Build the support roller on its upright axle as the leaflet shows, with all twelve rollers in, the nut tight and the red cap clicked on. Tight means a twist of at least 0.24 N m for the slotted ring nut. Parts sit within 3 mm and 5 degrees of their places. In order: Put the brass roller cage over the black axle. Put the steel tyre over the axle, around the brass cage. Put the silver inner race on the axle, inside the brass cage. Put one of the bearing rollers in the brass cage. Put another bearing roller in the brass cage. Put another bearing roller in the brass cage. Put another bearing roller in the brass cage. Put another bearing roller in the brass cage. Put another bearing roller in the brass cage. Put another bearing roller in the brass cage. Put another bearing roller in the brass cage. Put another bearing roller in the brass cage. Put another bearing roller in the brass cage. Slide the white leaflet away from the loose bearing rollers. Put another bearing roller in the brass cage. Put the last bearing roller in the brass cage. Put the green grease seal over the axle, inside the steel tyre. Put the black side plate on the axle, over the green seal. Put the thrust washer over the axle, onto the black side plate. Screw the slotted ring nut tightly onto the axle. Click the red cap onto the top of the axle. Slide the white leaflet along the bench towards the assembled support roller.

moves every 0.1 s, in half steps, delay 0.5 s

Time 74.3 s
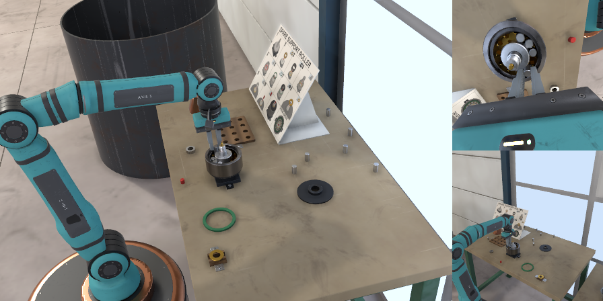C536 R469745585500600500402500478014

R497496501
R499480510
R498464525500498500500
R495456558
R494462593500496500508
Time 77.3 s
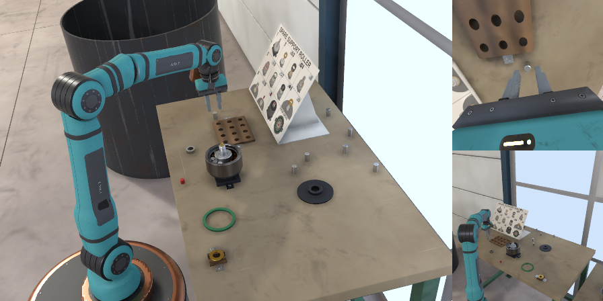C536 R465758667500600500405500470030

R499502497
hold
hold
R498498499500500500470
hold
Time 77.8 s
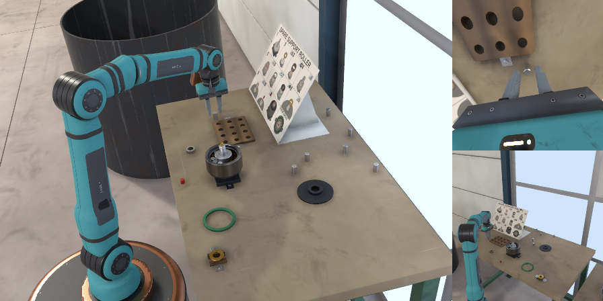C536 R465763667500600500405500470030

hold
hold
R499482496500498500500
R498454493500496500500
R499420478500492500500
R500394458500488500500
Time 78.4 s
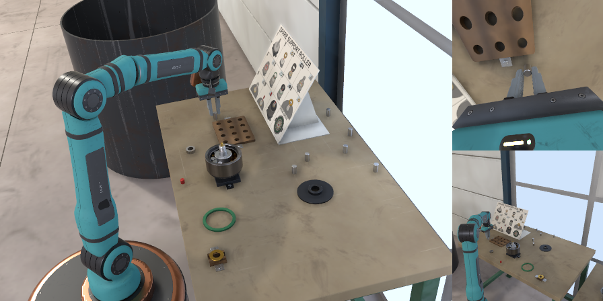C536 R465763667500600500405500470015

R500388432500484500500
R500392407500484500500
R500408388500484500500
R500424375500484500500
R501440365500482500500
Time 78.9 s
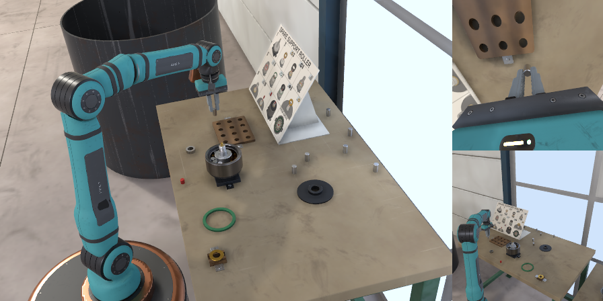C536 R465756666500600500405500467014

R501452359498482499500
R501462355498482499500
R501470355498484499500
R499478352498484499500
R499486352498484499500
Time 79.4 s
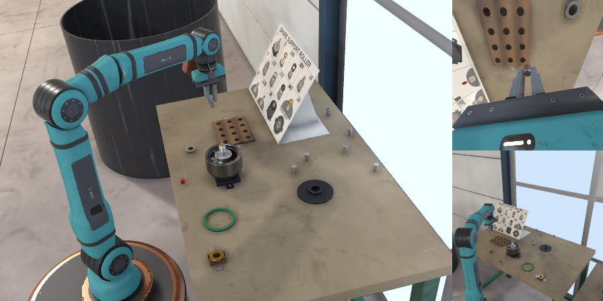C536 R465738647500600501410500457014

R500494350498484499500
R500502350498482499500
R501512353498482499500
R500522356498482499500
R500532375498486499500
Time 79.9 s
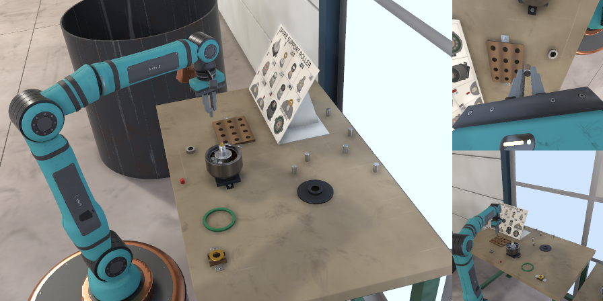C536 R466731620500600501415500447014

R499540403498488499500
R500538437498492499500
R499526466
R501514485
hold
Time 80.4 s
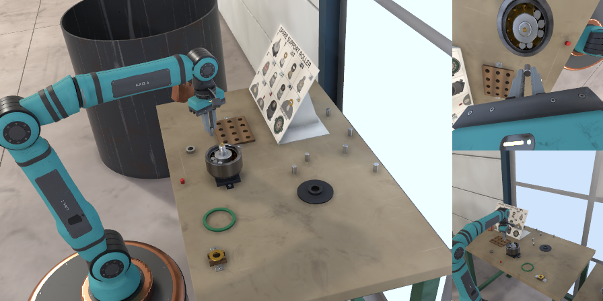C536 R466733592500600501422500437014

hold
hold
hold
R498508499
R496520499
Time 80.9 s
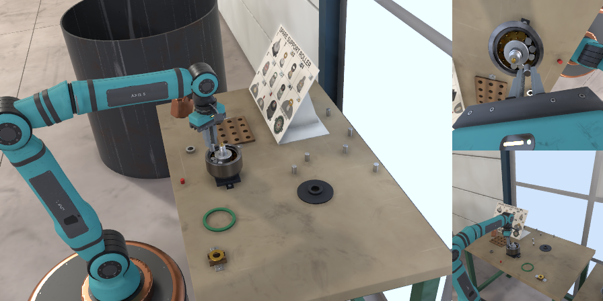C536 R467739581500600500425500434014

R496530499
R498532499
R498528499
R498520499
R498512499
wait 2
